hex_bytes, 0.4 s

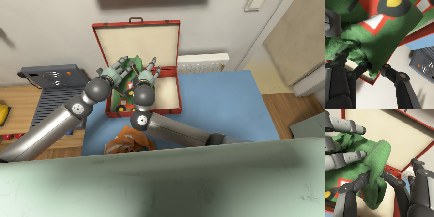R -91 541 452, -12 49 86, 86 -39 34, 6, tips 0 -25 144, 23 78 145, 0 -1 146, -23 77 145. L -222 541 448, -5 60 80, -81 44 -38, 3, tips 0 1 143, 23 -78 145, 0 -20 146, -23 -86 142. Base. Head -5 64. Camera 805, 0 90 44, 100 0 0

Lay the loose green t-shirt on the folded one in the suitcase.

82E5987BD800800800FFA8008008008008008008008008008008008007ABA627C5800800800FFF800800800800800800800800800800800800800800800800800
